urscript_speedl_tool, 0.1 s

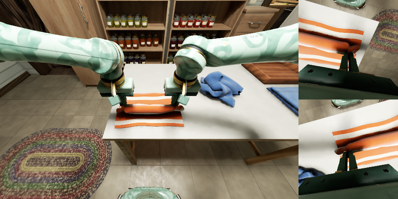R 109 326 269, 0 100 9, -100 0 0, 7. L -110 326 266, 1 100 9, -100 1 0, 4. Base. Head 0 49. Camera 428, 0 75 66, 100 0 0

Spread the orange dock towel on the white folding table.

speedl(in_tool([-0.106, -0.004, -0.089, -0.01, -0.13, 0.00]), a=5) # right
rq_move(239) # right
speedl(in_tool([-0.104, -0.006, -0.091, 0.03, -0.13, -0.01]), a=5) # left
rq_move(255) # left
set_base([0.000, 0.000, 0.00])
set_head([0.00, 0.00])
